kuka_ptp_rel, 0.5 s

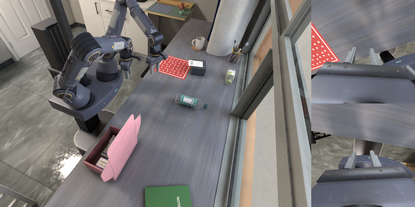R joints -31 44 41 105 -39 66 77, 256 116 167, 1 1 -100, 26 -97 0, 40. L joints 19 14 27 112 -29 59 -4, 396 226 170, 2 -4 -100, -44 -90 3, 40. Torso joints 476. Base. Camera 751 -632 891, -24 62 -75, 92 40 4

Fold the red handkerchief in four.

R: PTP_REL {A1 -10.28, A2 17.23, A3 -5.70, A4 -23.97, A5 -2.34, A6 5.08, A7 4.93}
L: PTP_REL {A1 3.82, A2 8.38, A3 -6.66, A4 -13.47, A5 -1.49, A6 1.59, A7 3.07}
